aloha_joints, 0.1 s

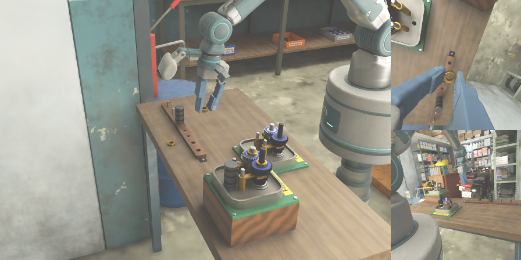R joints -16 41 83 -1 46 93, 682 183 978, 17 3 -99, 96 23 17, 24. Torso joints 196. Base. Camera 846 1301 1567, -11 -85 -51, -99 13 0
[-0.278, 0.721, 1.441, -0.017, 0.807, 1.629, 0.26, 0.196, 0.000, 0.000, 0.000]

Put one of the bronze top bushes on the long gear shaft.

[-0.335, 0.601, 1.669, -0.026, 0.711, 1.694, 0.16, 0.196, 0.000, 0.000, 0.000]
